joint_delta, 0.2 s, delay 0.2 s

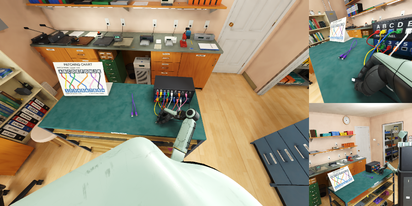R joints -32 11 99 55 -104 -14, 304 380 878, -70 8 -71, 17 98 -6, 6, tips 19 38 149, 21 74 150, 8 52 89, -13 48 80. Torso joints 633. Base. Head 59 52. Camera 69 65 1606, 32 53 -79, 86 -51 0

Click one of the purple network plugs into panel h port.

R493506496493495513499t500500500i500500500m500500500r500500500 B500500500 E500500
